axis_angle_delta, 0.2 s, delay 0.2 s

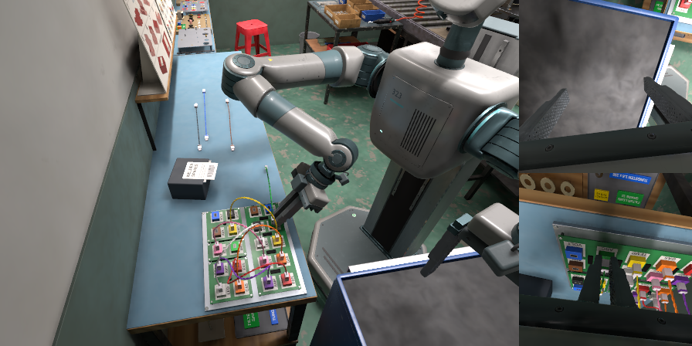R 531 -12 848, 54 -18 -82, 31 95 0, 13. L 453 400 1063, 0 0 -100, 0 -100 0, 128. Base. Camera 805 403 1509, -33 -63 -70, -88 47 -1

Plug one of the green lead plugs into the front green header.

right position: 0.0 -0.1 0.1; rotation: -0.12 0.12 -0.99 0.5; gripper: 2.4
left position: 0.0 0.0 0.0
base: 0.0 0.0 0.0
